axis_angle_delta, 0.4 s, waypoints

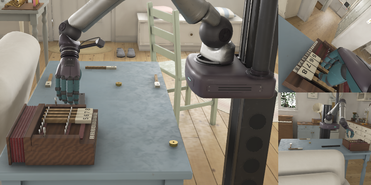R 541 155 915, -1 9 -100, -4 99 9, 17, tips 15 31 124, 21 63 125, 4 64 125, -13 64 121, -28 67 109. Base. Camera 397 1419 1431, -5 -93 -36, -100 4 2

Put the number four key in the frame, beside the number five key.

position: -8.7 -15.2 0.0; rotation: -0.01 0.01 -1.00 23.0; gripper: 1.9; thumb: 0.0 -0.2 0.0; index: 0.1 0.0 0.0; middle: 0.0 0.0 0.0; ring: 0.0 0.0 0.0; little: 0.0 0.1 0.0
base: 0.0 0.0 0.0
